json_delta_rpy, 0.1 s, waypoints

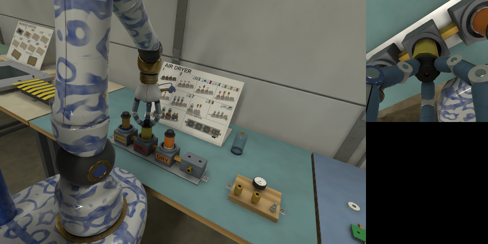R 375 82 140, 0 0 -100, -87 -50 0, 23, tips 0 -18 146, 18 8 147, -17 11 147. Base. Camera -152 -301 510, 80 36 -48, 47 -87 13

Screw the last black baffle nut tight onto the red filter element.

{"arm": {"position": {"x": 0.3, "y": 0.2, "z": -1.8}, "rotation": {"roll": 0.4, "pitch": 0.3, "yaw": 0.2}, "grip": 0.06, "thumb": {"thumb_x": 0.0, "thumb_y": -3.0, "thumb_z": 0.0}, "index": {"index_x": -1.5, "index_y": 1.0, "index_z": -1.5}, "middle": {"middle_x": 0.0, "middle_y": -1.5, "middle_z": -1.5}}, "base": {"forward": 0.0, "left": -0.2, "turn_left": 0.0}}
